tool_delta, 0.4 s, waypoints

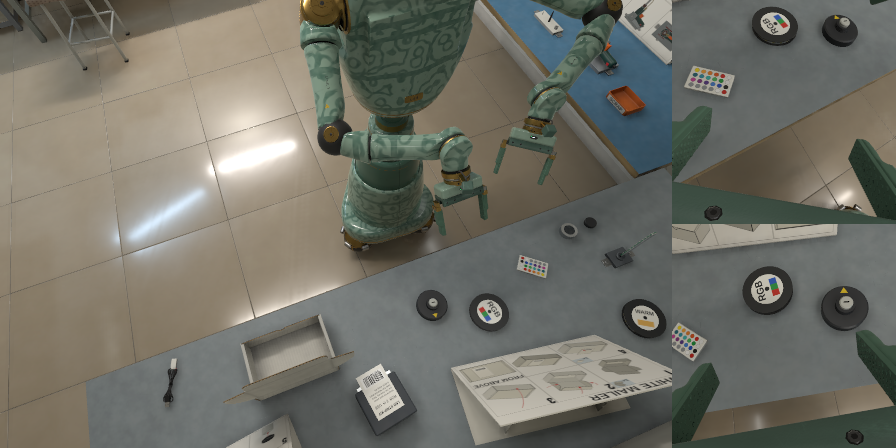R 279 959 489, 22 79 -58, -93 -1 -36, 110. L 458 978 644, -24 70 -67, -94 0 34, 110. Base. Camera 1206, -5 89 46, 100 6 0

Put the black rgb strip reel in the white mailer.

R437500581 L426499573
